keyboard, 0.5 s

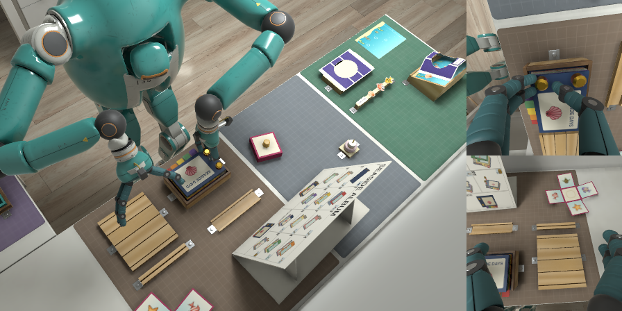R -145 1022 436, 39 77 -50, -77 -3 -64, 126, tips 0 -93 133, 12 92 135, -12 91 135. L -10 1138 660, -1 100 0, 53 1 -85, 24, tips 0 21 146, 12 -20 147, -12 -20 147. Base. Camera 2016, 5 87 50, 100 -6 0

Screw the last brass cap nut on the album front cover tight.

L> a1 f2 w1 e2 x24 thumb 0 -5 -2 index 0 4 -2 middle 0 4 0
